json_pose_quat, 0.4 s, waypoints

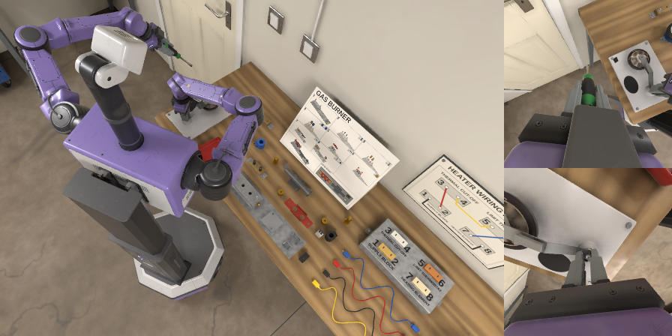R 422 85 46, 0 0 -100, -98 -18 0, 15. L 602 239 211, 40 -42 -82, -85 -50 -16, 25. Base. Camera -275 -451 1250, 44 13 -89, 40 -92 7
{"right": {"position": [0.422, 0.085, 0.046], "rotation": [0.001, 0.768, -0.640, -0.001], "gripper": 0.015}, "left": {"position": [0.602, 0.239, 0.211], "rotation": [0.081, 0.816, -0.493, 0.292], "gripper": 0.025}, "base": [0.000, 0.000, 0.000]}

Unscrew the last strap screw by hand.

{"right": {"position": [0.423, 0.085, 0.046], "rotation": [0.001, 0.784, -0.621, -0.001], "gripper": 0.004}, "left": {"position": [0.602, 0.239, 0.212], "gripper": 0.009}}
